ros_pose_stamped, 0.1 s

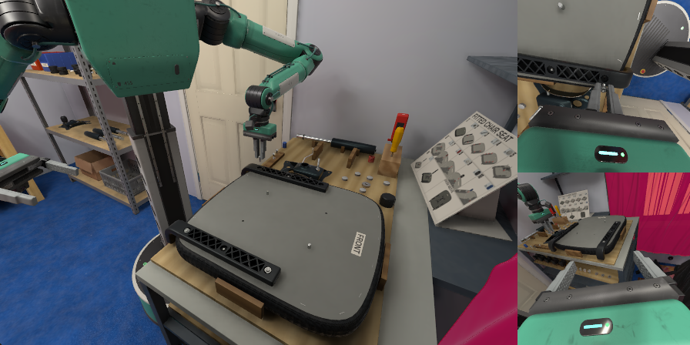R 292 -317 228, 63 73 -26, 76 -65 -1, 110. L 325 263 143, 1 0 -100, -92 -40 0, 12. Base. Camera 947 -195 523, -70 51 -51, 59 80 -1
right_pose: {position: {x: 0.2921, y: -0.3171, z: 0.2282}, orientation: {x: -0.724, y: -0.328, z: -0.550, w: 0.256}}
right_gripper: {position: 0.1100}
left_pose: {position: {x: 0.3255, y: 0.2634, z: 0.1427}, orientation: {x: -0.836, y: 0.549, z: -0.002, w: 0.002}}
left_gripper: {position: 0.0122}
base: {forward: 0.0000, left: 0.0000, turn_left: 0.000}

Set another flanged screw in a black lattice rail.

right_pose: {position: {x: 0.2919, y: -0.3168, z: 0.2284}, orientation: {x: -0.724, y: -0.328, z: -0.550, w: 0.256}}
left_pose: {position: {x: 0.3260, y: 0.2612, z: 0.1316}, orientation: {x: -0.836, y: 0.549, z: -0.003, w: 0.001}}
left_gripper: {position: 0.0000}
base: {forward: -0.0002, left: 0.0000, turn_left: -0.001}
